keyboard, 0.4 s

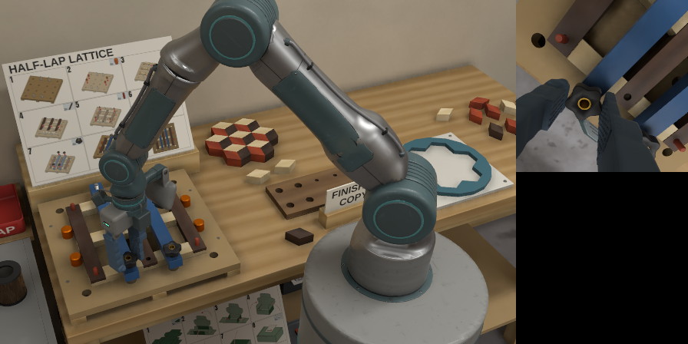R -237 978 991, -1 100 0, 63 0 77, 38. Base. Camera 1077, 1 60 80, 100 -2 0

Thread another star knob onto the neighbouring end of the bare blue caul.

> d6 f1 s6 e23 x6
